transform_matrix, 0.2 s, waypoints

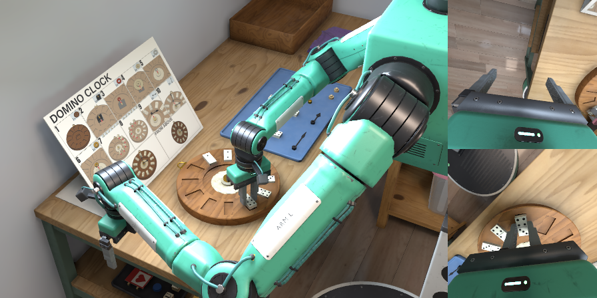R 428 63 54, -1 1 -100, 50 87 0, 23. L 575 402 121, 0 0 -100, 0 -100 0, 110. Base. Camera -80 1058 1155, 39 -66 -64, -87 -49 -2
right matrix: -0.867 0.499 -0.009 0.428 0.499 0.867 0.006 0.063 0.011 0.000 -1.000 0.054; gripper: 0.023
left matrix: 1.000 0.000 -0.002 0.575 0.000 -1.000 -0.002 0.402 -0.002 0.002 -1.000 0.121; gripper: 0.110
base: 0.000 0.000 0.000

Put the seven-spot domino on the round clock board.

right matrix: -0.866 0.499 -0.009 0.428 0.499 0.866 0.006 0.063 0.010 0.001 -1.000 0.051; gripper: 0.015
left matrix: 1.000 0.000 -0.002 0.574 0.000 -1.000 -0.001 0.402 -0.002 0.001 -1.000 0.121
